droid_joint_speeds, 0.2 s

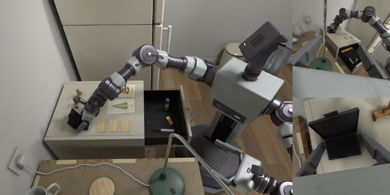R joints -57 145 30 63 -53 7 -17, 685 -530 820, 40 -41 -82, -71 -71 0, 104. L joints 65 43 -19 109 -63 27 -97, 501 77 1037, 12 -99 -9, -99 -12 -3, 104. Torso joints 473. Camera 865 112 1664, -48 -45 -75, -69 72 0

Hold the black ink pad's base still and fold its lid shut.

[-0.01, 0.00, 0.00, -0.01, 0.01, 0.00, -0.01, 0.00, 0.00, 0.00, 0.00, 0.00, 0.00, 0.00, 0.00, 0.00, 0.000]
